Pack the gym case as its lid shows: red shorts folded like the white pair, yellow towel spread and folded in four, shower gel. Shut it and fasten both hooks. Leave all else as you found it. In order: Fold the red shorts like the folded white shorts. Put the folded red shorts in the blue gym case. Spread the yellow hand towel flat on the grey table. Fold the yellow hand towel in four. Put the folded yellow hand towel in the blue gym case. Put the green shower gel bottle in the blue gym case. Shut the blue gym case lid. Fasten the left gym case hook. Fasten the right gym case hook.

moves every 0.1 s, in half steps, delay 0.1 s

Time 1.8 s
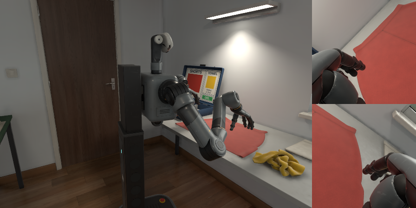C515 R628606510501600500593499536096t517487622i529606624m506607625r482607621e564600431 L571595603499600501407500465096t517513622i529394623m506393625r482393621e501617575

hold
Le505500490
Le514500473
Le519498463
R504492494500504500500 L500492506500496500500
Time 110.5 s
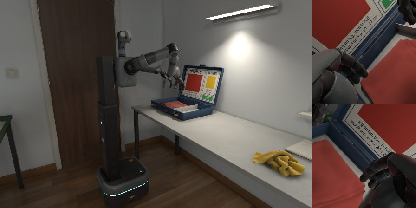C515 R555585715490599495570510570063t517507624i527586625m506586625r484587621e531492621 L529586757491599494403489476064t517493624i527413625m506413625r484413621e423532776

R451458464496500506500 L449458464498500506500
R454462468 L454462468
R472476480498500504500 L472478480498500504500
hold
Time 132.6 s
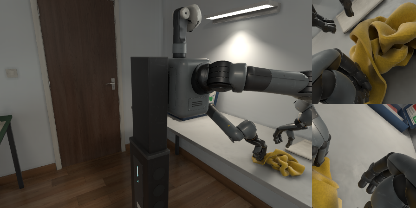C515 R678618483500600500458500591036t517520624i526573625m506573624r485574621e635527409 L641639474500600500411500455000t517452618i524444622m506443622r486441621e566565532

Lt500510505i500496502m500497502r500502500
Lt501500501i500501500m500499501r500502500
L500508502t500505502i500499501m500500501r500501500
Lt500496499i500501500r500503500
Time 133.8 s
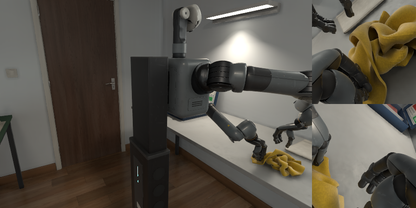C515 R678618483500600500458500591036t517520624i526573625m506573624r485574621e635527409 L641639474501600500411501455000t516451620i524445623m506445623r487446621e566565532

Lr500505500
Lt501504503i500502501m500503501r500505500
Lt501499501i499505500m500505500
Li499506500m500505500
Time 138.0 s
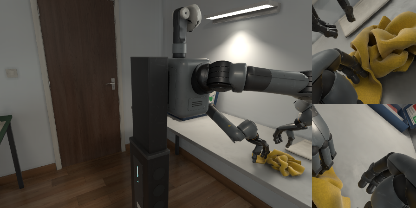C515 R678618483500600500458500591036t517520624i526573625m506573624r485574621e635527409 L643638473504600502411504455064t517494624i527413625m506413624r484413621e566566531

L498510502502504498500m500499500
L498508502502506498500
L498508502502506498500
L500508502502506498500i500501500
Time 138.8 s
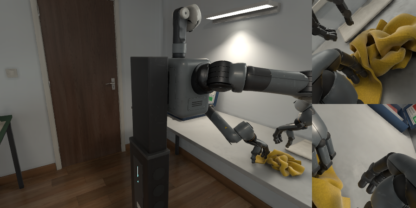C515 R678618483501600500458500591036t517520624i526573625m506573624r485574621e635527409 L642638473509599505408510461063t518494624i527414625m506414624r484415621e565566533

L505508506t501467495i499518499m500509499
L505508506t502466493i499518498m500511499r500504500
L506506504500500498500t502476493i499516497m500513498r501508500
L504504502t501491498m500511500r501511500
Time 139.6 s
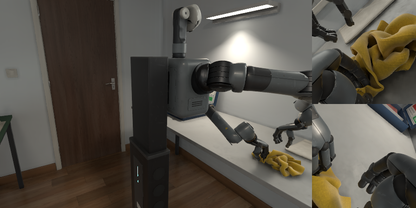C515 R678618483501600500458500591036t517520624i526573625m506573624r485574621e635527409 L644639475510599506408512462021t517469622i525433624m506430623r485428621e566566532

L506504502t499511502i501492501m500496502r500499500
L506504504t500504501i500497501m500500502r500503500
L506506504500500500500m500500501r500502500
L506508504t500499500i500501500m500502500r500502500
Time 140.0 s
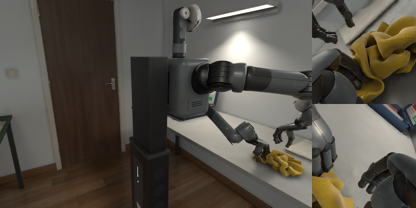C515 R678618483501600500458500591036t517520624i526573625m506573624r485574621e635527409 L645638475511599506408513462033t517478624i526427625m506428625r485428621e566565532

L506508504t500495500i500502500m500501500r500505500
L506508504502500500500t501484497i499507499m500503499
L506506504t503473492i499513497m500506498
L506506504t504469488i499517495m500509497r500503500
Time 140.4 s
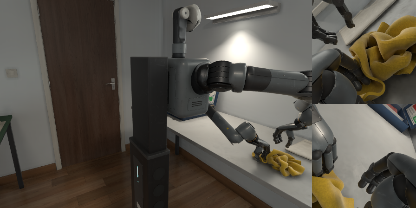C515 R678618483501600500458500591036t517520624i526573625m506573624r485574621e635527409 L646639475511599507408513462022t517470623i525432624m506431624r486432621e566565532

L506506504500500498500i499514495m500508498r500503500
L504504504t501487495i499510497m500507499r500504500
L504504502r500503500
L506506504t501487494i499511496m500507499r500503500
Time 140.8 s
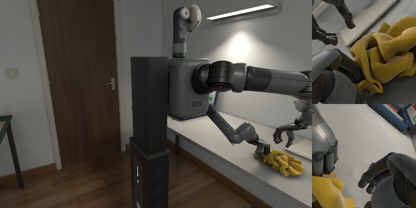C515 R678618483500600500458500591036t517520624i526573625m506573624r485574621e635527409 L647639476512599507408514463000t519455618i525439623m506436622r486436621e566565531

L506506504t502485494i499513496m500507499r500504500
L506506504t502485493m500507498
L504508504500500500500m500507498
Lt502484492i499514495m500508498r500502500
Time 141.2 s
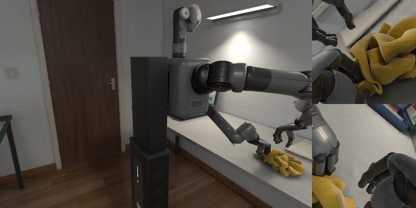C515 R678618483501600500458500591036t517520624i526573625m506573624r485574621e635527409 L648639476513599508408515463000t519455619i525440623m506438623r486440621e566565531

L502508502500498500500
Lt502483492
L500508502500500500500i499514495m500508498r500501500
Lr500501500
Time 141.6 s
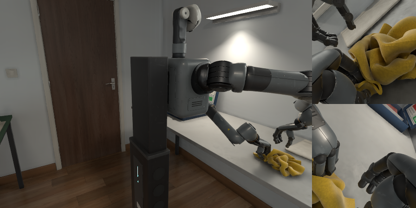C515 R678618483501600500458500591036t517520624i526573625m506573624r485574621e635527409 L649639476513599508409515462000t519455619i525440624m506439623r486441621e566565530

Lt502482492i499515495r500502500
Li499515494m500509497
hold
L502510502t502481491i499516494
Lr500501500
hold
R502502502t500498500i500503500m500502500r500502500 Lm500509497r500501500
R507508509500510502500t500492500i501508500m500508500r499507500
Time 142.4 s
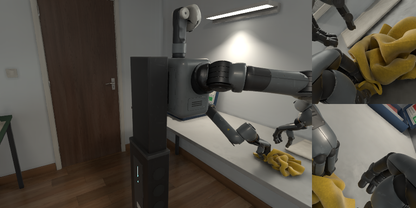C515 R678618483501600500458500591036t517520624i526573625m506573624r485574621e635527410 L649639476514599508409516462000t519455620i525440624m506439624r487443621e566565530

R511514517500524502500t500491500i501509500m500509500r499508500
R512520523500530500500
R510524525500530500500
R510530525500528500500
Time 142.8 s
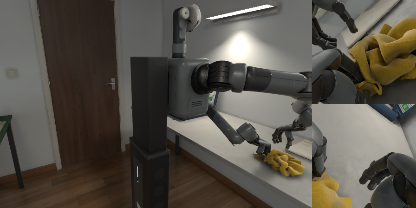C515 R679621487500600500475500597053t517512624i527581625m506582624r484581621e635528410 L649639476514599508409516462000t519455620i525440624m506439624r487443621e566565530

R508536523500526500500r500501500
R505540516500518500500
R503540506500510500500e501516518
R504538500
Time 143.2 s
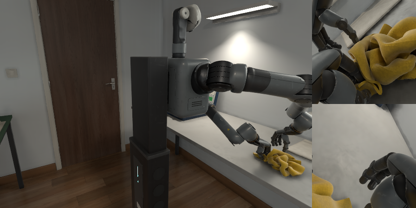C515 R681629491499600500491500600054t517511624i527582625m506582624r484582621e636532415 L649639476514599508409516462000t519455620i525440624m506439624r487443621e566565530

R502532500
R500528500
R502522500
R502516500
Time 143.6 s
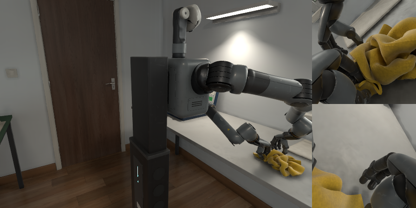C515 R681635491499600500492500600054t517511624i527582625m506582624r484582621e635535417 L649639476514599508409516462000t519455620i525440624m506439624r487443621e566565530

R502508500 L500510502
hold
hold
Li499517493
R502506500498502500500t500501500
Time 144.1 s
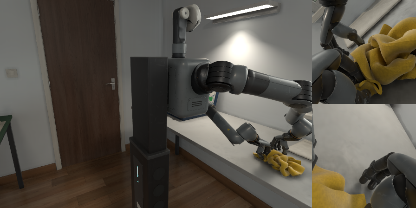C515 R681636491500600500491500600054t517511624i527582625m506582624r484582621e635537417 L649639476514599508409516463000t519455620i525440624m506439624r487443621e566565531

R502508500494502500500
R502508502492502499500
R500510502494502500500
R500508502494502500500
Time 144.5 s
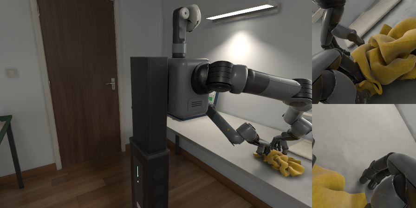C515 R681636491500600495493505600054t517511624i527582625m506582624r484582621e635535419 L649639476514599508409516463000t519455620i525440624m506439624r487443621e566565531

R500508500494502500500t500503500i500498500m500498500r500498500
R502510498496500500500t500505500i500497500m500499500r501494500
R502510496496500500500t501513499i499493500m500497500
R503510492t502523497i499487499m500494500
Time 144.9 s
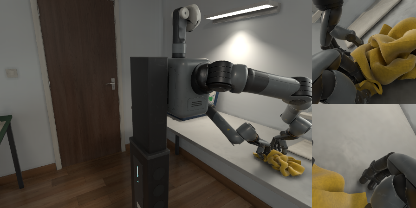C515 R681636491501600492494508600052t516513624i527581625m506581624r485579621e636534421 L648639476514599508409516463000t519455620i525440624m506439624r487443621e566565531

R501510490t502526495i499483498m500492499r500497500
Rt502523494i499483497m500490498r500495500
R502508494498500500500t499490502i500502501m500499501r500498500
R502506496496500500500t499488504i500504502m500501501r500496500
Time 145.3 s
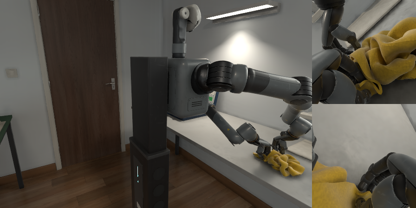C515 R681637490501600491494509599012t518540619i525564622m506572623r485574621e636534420 L649639476514599508409516463000t519455620i525440624m506439624r487443621e566565531

R500506494t499490504i500504502m500502502r501494500
R500510494t500498501r500495500
R501510492498500502500t500498501m500499501r500498500
R501510492496500502500t500501500m500500501r500498500
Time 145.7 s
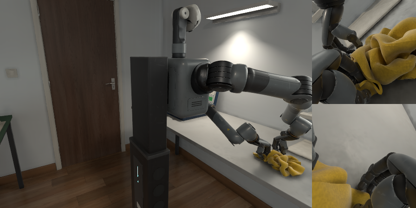C515 R681637489501599490495510599027t517527623i525568624m506573624r486568621e636533420 L649639476514599508409516463000t519455620i525440624m506439624r487443621e566565531

R501510490t500508498i500496499m500498499r500497500
R501512490t501519494i499489497m500495498
R501510490496500500500t503527490i499484495m500492498
R501508492t503524490i499486495m500493498r500499500 Lr500501500
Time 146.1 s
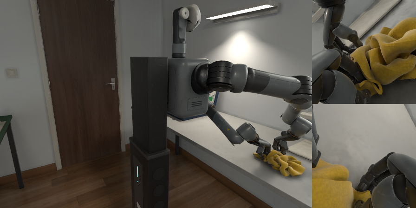C515 R681637488501599489495511599011t517538620i525562623m506569623r486566621e636533420 L649639476514599508409516463000t519455620i525440624m506439624r487443621e566565531

R500506494496500502500t502517493i499490497m500495499r500498500
R500506494i499489497m500496500r500497500
R502508494t502516493i499487497m500496500r500497500
R501508492498500500500t502517492i499486496m500495499r500497500
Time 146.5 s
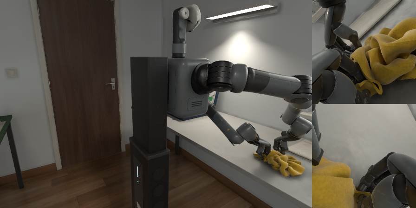C515 R681637487501599487495513599002t518544619i525561623m506564622r486564621e636533420 L649639476514599508409516463000t519455620i525440624m506439624r487444622e566565531

R501510490496500500500t503518491i499485495r500497500
R501510490t503519491m500495499r500497500
Ri499485495
R503510492496498500500r500498500
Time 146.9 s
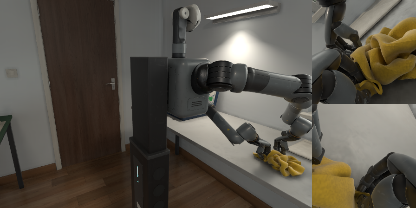C515 R681637486501599486495514599001t518544620i525560623m506562623r486560621e636532420 L649639476514599508409516463000t519455620i525440624m506439624r487444622e566565531

Rt503520490i499484494m500495498
Ri499483494m500494498r500498500
hold
R502510494
Rt503521490
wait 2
R502488496500502500500 L500484506498500504500
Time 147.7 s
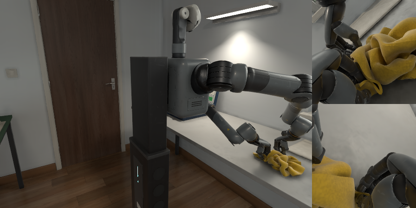C515 R681637486501599485494515599001t518543620i525560624m506561623r486558621e636532420 L649639476514599508409516463000t519455620i525440624m506439624r487444622e566565531

R502466496m500494498r500499500 L497458512496500504500
R502450502502504500500t503522490 L497444514496500502500t502480490m500510496
R498446502504504502500i499482493 L495440516496500502500e505476537
R498446498504506500500t503522489 L492440519
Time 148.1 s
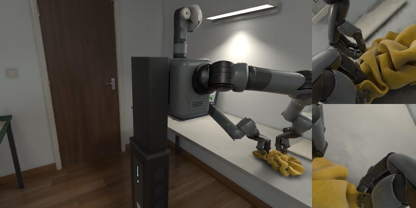C515 R682630485501599486497514599001t518544621i525561624m506561624r487557621e636525415 L648630478512599506408513462000t518455620i525440624m506439625r487444621e567562538

R502448496506510500500t503522489i498481493m500493497r500499500 L492444525500502500500
R505452492506512500500e498462478 L494448530r500501500
R507450493506512500500e496460480 L494448530500502500500
R507448493506512499500i498480492 L492448529500502500500
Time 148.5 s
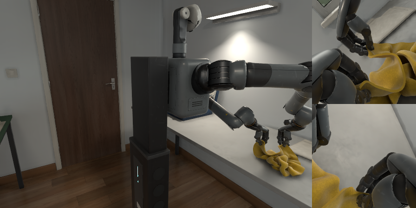C515 R682618484500600490504510599001t517544621i525561625m506562624r487556621e635516410 L647617484513599505408513463000t518455620i525440624m506439625r487445621e565557547

R505450492504512498500t503523488m500492497 L492448529e495476536
R505450492506512500500 L494446530502502500500e495472534
R505450490506512500500 L492448529e491476533
R505450490506512500500r500499500 L492448529500502500500m500511496e489478533
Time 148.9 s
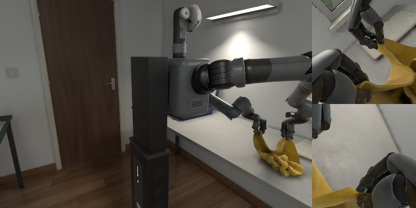C515 R683608483500600494512506599000t517544621i525560625m506561624r487556621e634510406 L645607490513599505408514464000t519455620i525440624m506439625r487445621e564554553

R504450494506512499500 L493448532e489476533
R500452500504512498500 L493454538500502498500
R498454506506512499500 L495460542
R493456515506512499500 L494462546502502498500i499518493
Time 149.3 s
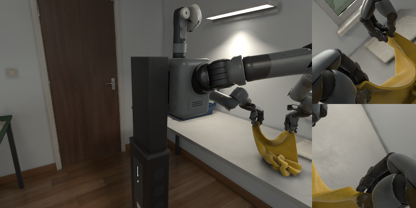C515 R684597482500600499521501598000t517544621i525560625m506561624r487555621e631503401 L644596497514599505407515466000t518455620i525440624m506439625r487445621e562549561

R490456521506512499500 L494462548502502496500
R488456523506514497500 L496460548500502496500
R488458523506514497500 L496462546500502498500t502479490e475476534
R488458525506512497500e487460507 L494462546502502498500e477474532
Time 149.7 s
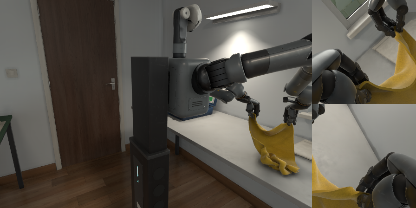C515 R682587487503600504532495595000t517544621i525560625m506561624r487555621e628493401 L643587509516598505407517467000t518455620i525440624m506439625r487445621e555543571

R490456525506514497500e486466505 L494460546502502496500r500501500e471472532
R488458525508514497500e486470501 L496460546m500511495
R486458525508512499500e489488487 L496462546500502498500t502479489
R486458525508512499500e494512471 L494460546502502496500
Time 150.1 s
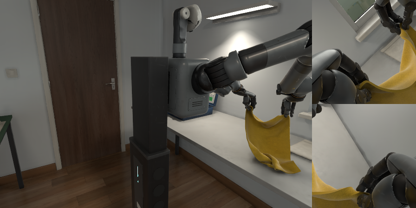C515 R680578492506599508540490591000t516544621i525560625m506561624r487555621e626487401 L642579518518598506407519469000t519454620i525439625m506439625r487446621e550539576

R488458523508514497500e497524466 L494460548
R490458523508514497500e498526470 L496462546500500496500
R490456523508514497500 L496462546500502496500
R488458527506512497500 L494462548502502496500
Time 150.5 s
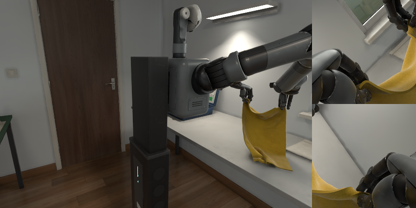C515 R677569497509599514549484586000t516544621i525560625m506562624r487555621e625491395 L641570528521597507407522470000t519454620i525439625m506439625r487446621e543534582

R486460529506510495500 L496462548502500496500
R483462533508510495500 L496462548500500494500
R483464531508510495500 L498462548501500492500
R483466531508508495500 L498464546502500494500
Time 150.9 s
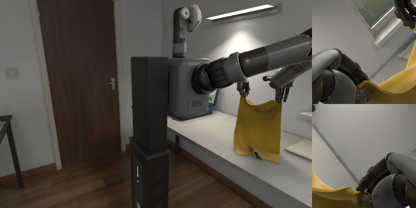C515 R674559504514597519556477579000t516544621i525560625m506562624r487555621e625493394 L640561540526596508408527471000t519454620i525439625m506439625r487446621e534529587

R483466533506508495500 L498462546502500494500
R483466533507508493500 L498462548503500492500e467476511
R483464533509510493500 L498464550503500492500
R483464533508510495500 L498462548503500492500
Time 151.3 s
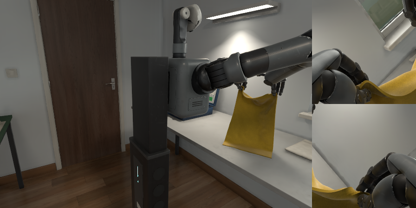C515 R671552511519596522559471575000t516544621i525560625m506562624r487555621e626493396 L640554549530595509409531471000t519454620i525439625m506439625r487446621e528526589

R483466533506508495500 L498464548502500494500
R483464533506508495500 L498462548502500494500
R483468531506508495500 L498464544503500492500
R490478519504506496500e501490514 L500480526
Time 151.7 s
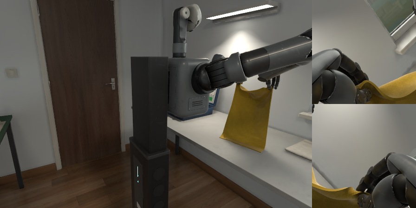C515 R667545518525593526563464569000t516545621i525560625m506562624r487555621e627493400 L640546560534593511411536472000t519454620i525439625m506439625r487446621e522522590

R496492506502502498500 L499494510
L500498500
hold
hold
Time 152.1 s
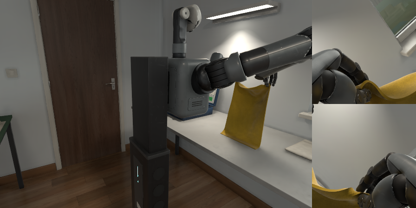C515 R666542521527592527564462566000t516545621i525560625m506562624r487555621e628492401 L640543564536592512412538472000t519454620i525439625m506439625r487446621e520521591

R500500500
hold
L498500500
hold
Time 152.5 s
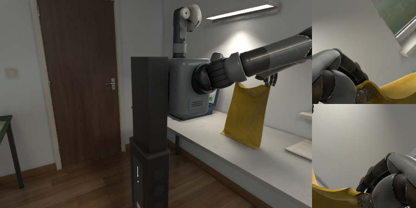C515 R666542520527592527564462566000t516545621i525560625m506562624r487555621e628492401 L640543563536592512412538472000t519454620i525439625m506439625r487446621e520521591

hold
hold
hold
hold
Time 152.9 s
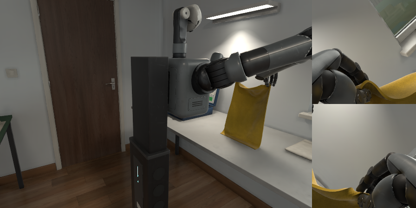C515 R666542520527592527564462566000t516545621i525560625m506562624r487555621e628492401 L640543563536592512412538472000t519454620i525439625m506439625r487446621e520521591

hold
hold
hold
hold
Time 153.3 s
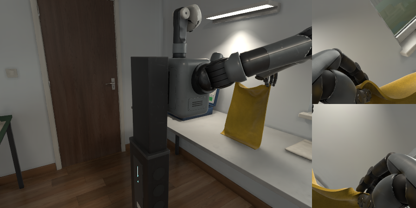C515 R666542520527592527564462566000t516545621i525560625m506562624r487555621e628492401 L640543563536592512412538472000t519454620i525439625m506439625r487446621e520521591

hold
hold
hold
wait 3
R511486507502502498500 L509484511500498498500
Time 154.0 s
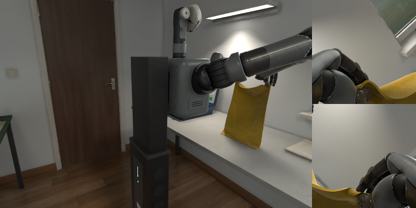C515 R666542520527592527564462566000t516545621i525560625m506562624r487555621e628492401 L640543563536592512412538472000t519454620i525439625m506439625r487446621e520521591

R525470514502504496500 L518470522500496494500
R529464518504506496500 L522466526502494494500
R529466518504506496500 L522466526502494494500e512488499
R529466516504506494500 L522466526500494494500e510486499
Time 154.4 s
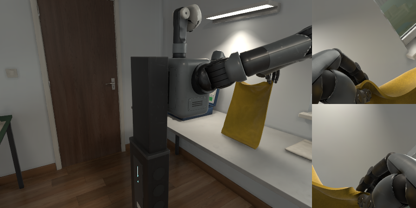C515 R670537523529591528565459564000t516545620i525560625m506562624r487555621e628491404 L643538567538591514414541470000t518454620i525439625m506439625r487446621e522520590

R527464516504506494500 L520466526503494492500
R527466516504506496500 L520466524502494494500
R529466516504506494500e502488520 L522464526502494494500
R531474517504504494500 L524472526502496494500
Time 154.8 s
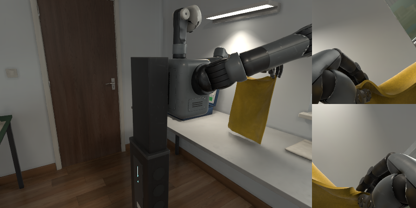C515 R677529527534589530567455559000t516545620i525560625m506562624r487555621e628490408 L648531573542589517417545467000t518454620i525439625m506439625r487446621e525518590

R535480519504504496500 L528480526502496494500
R538490521502504498500t505522489 L534488527500496496500
R542496524 L538494527
R542498524502502498500 L540498527502498498500
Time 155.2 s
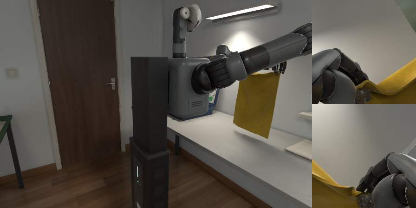C515 R686525532537588531567452556000t516545620i525560625m506562624r487555621e630489415 L656526580544588519420548465000t518454620i525439625m506439625r487446621e531517588

R540498523502502496500 L540498527502498496500
R540498523e503504534 L538498527
R540498521502502498500e503502536 L538496527500498496500
R540496523502504498500 L538496527502496496500
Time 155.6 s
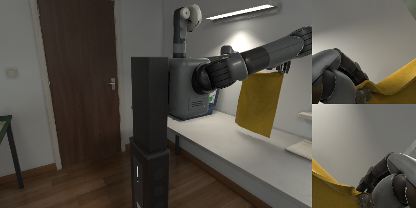C515 R694524536538587531567451555000t516545620i525560625m506562624r487555621e631491421 L664526585545587520420549465000t518454620i525439625m506439625r487446621e536518586

R542498524 L538496527
R542498522502502498500 L540498527500498498500
R542498522502502496500 L540496527500498498500
R542498522502502496500 L538496527502496496500
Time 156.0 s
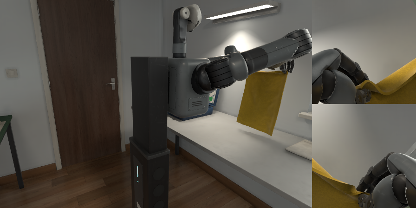C515 R703524542539586531568450553000t515545620i525560625m506562624r487555621e632493430 L672525591546586521422551463000t518454620i525440625m506439625r487446621e544519583

R539498519 L534498527
R523498512500502498500 L521498518
hold
hold
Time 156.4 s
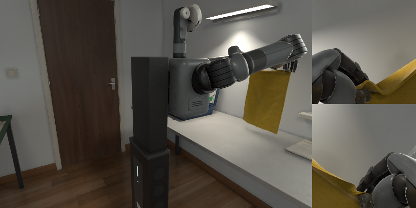C515 R711524547541586531568448552000t515545620i525560625m506562624r487555621e632496438 L680525596547585522423552463000t518454620i525440625m506439626r487446621e550519579

hold
hold
hold
L500500502
